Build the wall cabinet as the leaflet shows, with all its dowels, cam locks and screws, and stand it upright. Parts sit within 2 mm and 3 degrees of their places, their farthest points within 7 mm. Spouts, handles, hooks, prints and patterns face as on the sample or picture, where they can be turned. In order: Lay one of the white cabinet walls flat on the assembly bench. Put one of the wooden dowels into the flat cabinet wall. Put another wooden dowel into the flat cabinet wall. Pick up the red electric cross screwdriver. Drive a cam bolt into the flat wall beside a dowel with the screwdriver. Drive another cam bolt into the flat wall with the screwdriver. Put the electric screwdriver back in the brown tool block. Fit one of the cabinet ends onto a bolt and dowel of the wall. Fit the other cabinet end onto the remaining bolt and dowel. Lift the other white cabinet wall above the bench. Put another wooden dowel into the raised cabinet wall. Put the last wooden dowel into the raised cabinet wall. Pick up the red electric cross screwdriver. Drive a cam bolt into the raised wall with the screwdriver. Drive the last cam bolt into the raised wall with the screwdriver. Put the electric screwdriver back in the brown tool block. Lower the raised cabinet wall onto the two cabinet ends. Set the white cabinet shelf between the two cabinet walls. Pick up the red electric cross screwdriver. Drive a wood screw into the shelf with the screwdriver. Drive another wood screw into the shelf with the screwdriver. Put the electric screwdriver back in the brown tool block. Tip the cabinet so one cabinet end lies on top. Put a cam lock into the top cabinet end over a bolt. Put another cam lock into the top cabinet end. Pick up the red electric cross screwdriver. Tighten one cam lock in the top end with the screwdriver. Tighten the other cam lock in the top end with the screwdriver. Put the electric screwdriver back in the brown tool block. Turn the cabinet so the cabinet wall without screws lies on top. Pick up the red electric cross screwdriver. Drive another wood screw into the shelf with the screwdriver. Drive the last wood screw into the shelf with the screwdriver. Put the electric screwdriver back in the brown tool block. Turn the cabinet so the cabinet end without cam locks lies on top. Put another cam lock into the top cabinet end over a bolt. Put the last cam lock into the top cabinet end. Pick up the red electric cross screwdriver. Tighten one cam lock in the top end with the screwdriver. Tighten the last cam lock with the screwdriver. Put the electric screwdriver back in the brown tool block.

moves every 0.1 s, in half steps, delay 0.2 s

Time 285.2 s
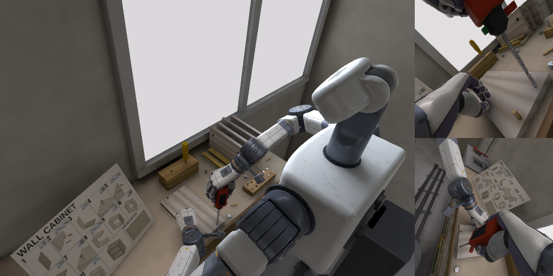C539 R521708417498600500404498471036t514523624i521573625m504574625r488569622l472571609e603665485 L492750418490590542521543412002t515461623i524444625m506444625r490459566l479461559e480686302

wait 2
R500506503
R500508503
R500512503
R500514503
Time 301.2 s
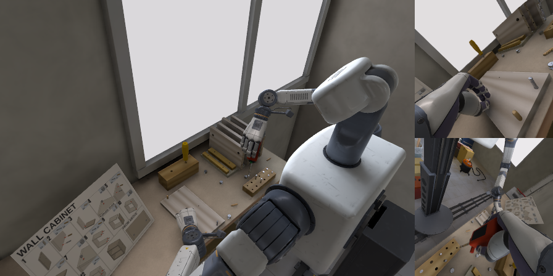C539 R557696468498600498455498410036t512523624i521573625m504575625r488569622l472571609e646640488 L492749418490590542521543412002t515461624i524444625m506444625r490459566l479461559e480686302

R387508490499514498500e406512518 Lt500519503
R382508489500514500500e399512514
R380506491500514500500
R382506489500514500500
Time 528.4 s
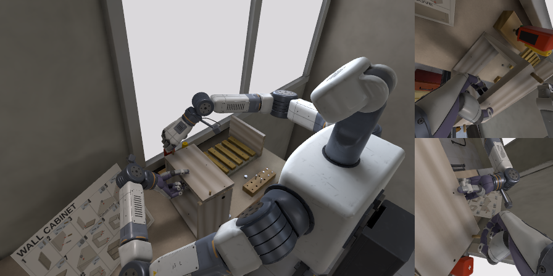C539 R473686456466590526441500419000t518540606i520551608m507544571r490540563l479539557e580647483 L488695428589499545500400498038t515480624i524427625m506427626r490460566l479461559e469680327

R500506500l500501499
R500510500
R500512500i500498499
R500512500
R500516500t500502499i500499499
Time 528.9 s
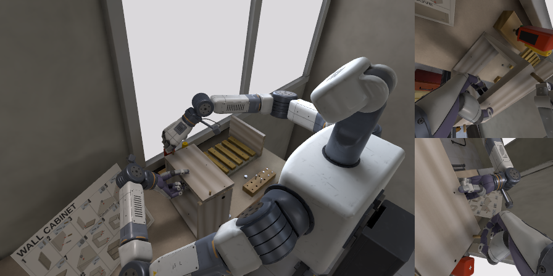C539 R473687456466590526441500419000t518540606i520551608m507544569r490541561l479540555e580648483 L488695428589499545500400498038t515480624i524427625m506427626r490460566l479461559e469680327

R500518500499500498500t501507496i501494497
R500522500t502513492i502489493m500500499r500501498l500500499 L498500501
R500522500t503515491i503487492m500500497r500500497l500501498
Rr500501497
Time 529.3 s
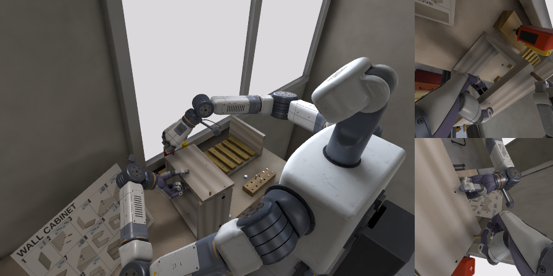C539 R473687456465590525441500419000t517540605i519551606m507544569r490541561l479540555e580649483 L489695428589499545500400498038t515480624i524427625m506427626r490460566l479461559e469680327

R501518502m500500497r500501497l501501498
Rm500501497l500501498
hold
Rr499501499l500500499
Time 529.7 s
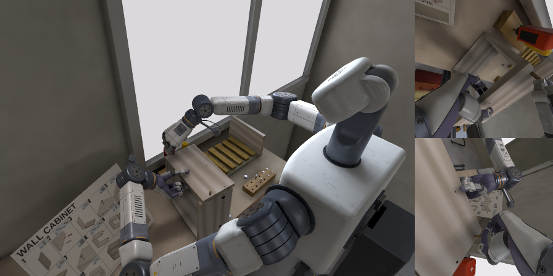C539 R472688456465590525441500419000t517540605i520550606m507544566r490542558l478541553e580649483 L489695428589499545500400498038t515480624i524427625m506427626r490460566l479461559e469680327

R501520502l500500499
R501524502
R501526502
R501526502
R501526502
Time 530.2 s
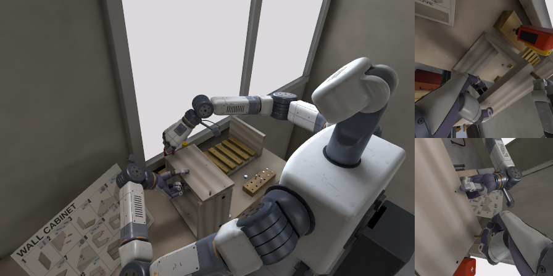C539 R472688456465590525441499419000t517540605i520550606m507545563r489543556l478542551e580649483 L489695428589499545500400498038t515480624i524427625m506427626r490460566l479461559e469680327

hold
hold
R501502502e500490503
R501480502
R498464501i503487492
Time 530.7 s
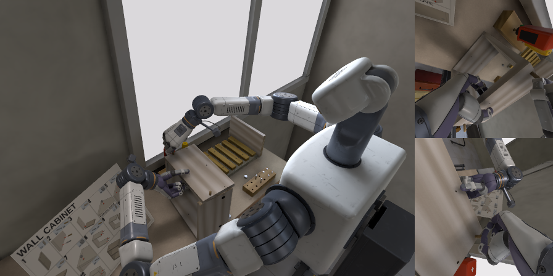C539 R472688456465590525441499419000t517540605i520550606m507545563r489543556l478542551e580649483 L489695428589500545500400498038t515480624i524427625m506427626r490460566l479461559e469680327

R498460501i503487491
R502474499
hold
hold
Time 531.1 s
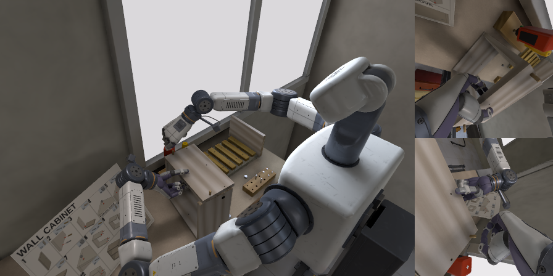C539 R472683456466591525441500419000t517540606i519550607m507545563r489543556l478542551e580646483 L488695429589499545500400498038t515480624i524427625m506427626r490460566l479461559e469680327

hold
hold
Rt502510494i502491494m500501498r500501498l500501498
Rt502509495i501493497m500500498l500501499
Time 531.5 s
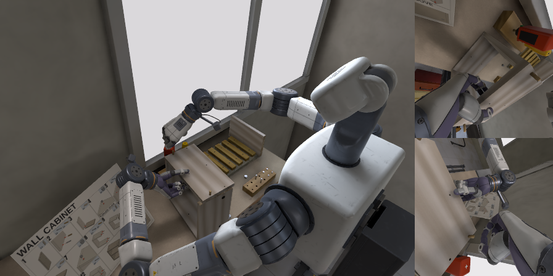C539 R473682456466591525441500419000t517540606i519550607m507545563r489543556l478542551e580645484 L488695429589499545500400498038t515480624i524427625m506427626r490460566l479461559e469680327

Rt502499507i499505510m499495507r500498502l500500499
Rt498479518i498531520m498505540r500493525l504493511
Rt497456518i500550517m497537560r498516558l503496538
Rt496454509i502546505m498563550r496556562l498526556
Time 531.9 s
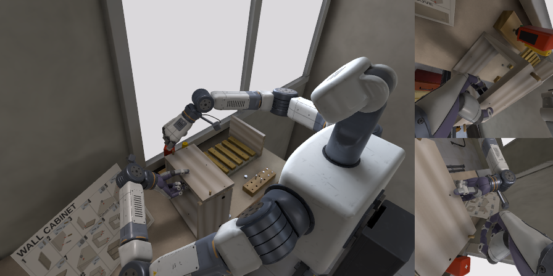C539 R473682456466591525441500419000t518539610i520553614m506541567r490542557l478542550e580645484 L489695428589499545500400498038t515480624i524427625m506427626r490460566l479461559e469680327

Rt499470500m499556523r497563539l489564542
Rt500485496i501510497r500543510l490562515
Rm500511499r501517499l496537495
Rt500497499i500503499m500504500r501510498l501513494
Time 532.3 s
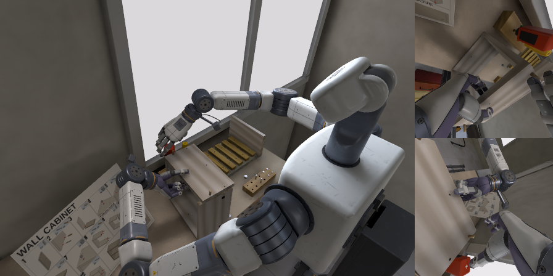C539 R473682456466591525441500419094t515492624i521603625m504600626r486592623l473580610e580645484 L488695428589499545500400498038t515480624i524427625m506427626r490460566l479461559e469680327

Rt500501501i500499500m500499500r500505499l501503498
R498504507497508500500t500518502i500488501m500488500r500490499l501489504
R496510517490522498500t500517502i500486501r500488500l500492504
R493514526486532496500i500487500m500488500r500489500l500494503
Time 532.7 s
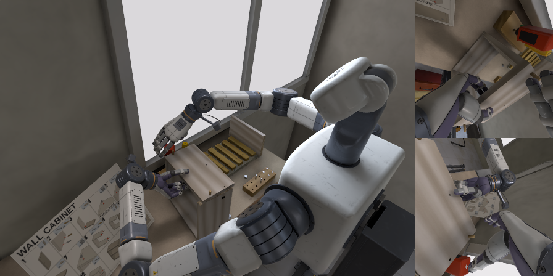C539 R473682456466591525441500420096t515488623i521604624m504605625r488604622l472600604e580645484 L488695428589499545500400498038t515480624i524427625m506427626r490460566l479461559e469680327

R492516528485536494500t500505499i500498500r500495500l500496501
R492516528485536494500t500506500i500495501m500497500r500494500
R492516528484538493500t500503500i500495500m500495500l500497501
R492516528483538496500t500502500i500495500m500495500r500496500
